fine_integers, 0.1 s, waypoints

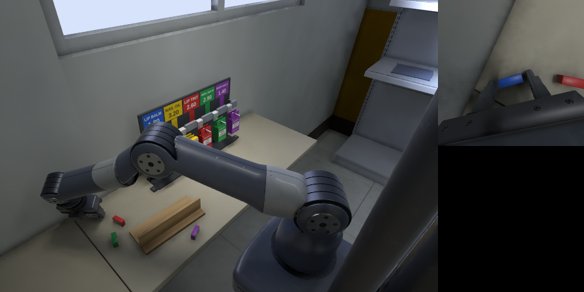R 658 290 18, 25 -28 -93, -74 -67 1, 56. Base. Camera -35 448 737, 53 -60 -59, -74 -67 2
65813,28968,1769,26843,-11929,5157,5619,0,0,0

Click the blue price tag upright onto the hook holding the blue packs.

65791,29016,1735,26868,-11949,5181,5619,4,20,1
